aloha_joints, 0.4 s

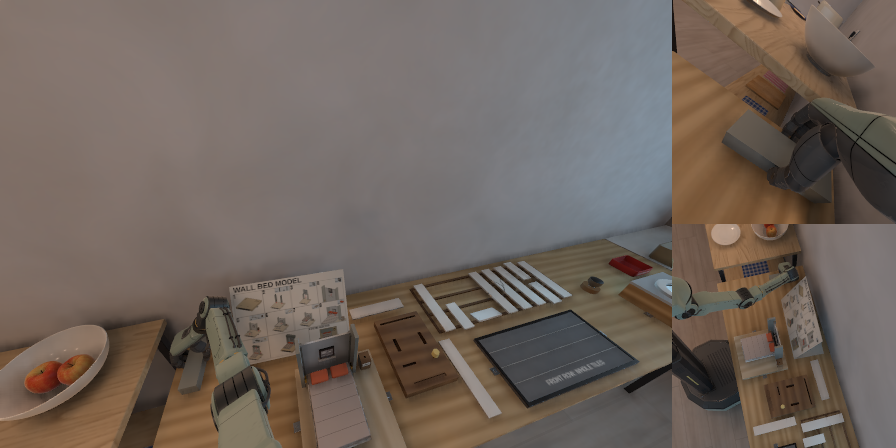R joints -6 41 46 36 -75 -75, 718 196 34, -1 0 -100, 25 97 0, 50, tips 20 21 149, 27 91 150, 5 91 150, -17 90 145. Torso joints 691. Base. Head -30 33. Camera 108 -44 892, 73 -42 -55, -50 -87 0
[-0.113, 0.709, 0.802, 0.623, -1.308, -1.307, 0.44, 0.020, 0.021, 0.149, 0.027, 0.091, 0.150, 0.005, 0.091, 0.150, -0.017, 0.090, 0.145, 0.691, 0.000, 0.000, 0.000, -0.518, 0.578]

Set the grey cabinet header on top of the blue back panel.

[-0.113, 0.696, 0.899, 0.612, -1.377, -1.256, 0.31, 0.021, 0.047, 0.143, 0.027, 0.075, 0.148, 0.005, 0.083, 0.148, -0.016, 0.087, 0.145, 0.691, 0.000, 0.000, 0.000, -0.518, 0.578]
